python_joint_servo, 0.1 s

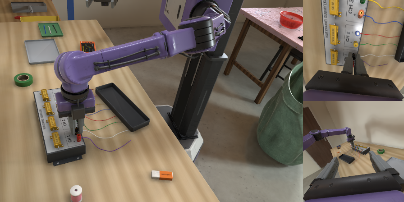R joints 134 62 35 132 70 -26 44, 445 -47 225, 32 94 -7, 93 -33 -15, 94. L joints -66 128 -137 59 91 90 -112, 582 504 65, 0 0 -100, -99 -13 0, 11. Torso joints 649. Camera 605 1040 630, -32 -71 -63, -95 28 16
right.servo_j([2.333, 1.078, 0.611, 2.302, 1.223, -0.455, 0.765])
right.gripper.move(0.094)
left.servo_j([-1.146, 2.236, -2.395, 1.029, 1.591, 1.567, -1.955])
left.gripper.move(0.011)
torso.move(0.649)

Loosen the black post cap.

left.servo_j([-1.147, 2.235, -2.394, 1.029, 1.590, 1.567, -1.850])
left.gripper.move(0.000)
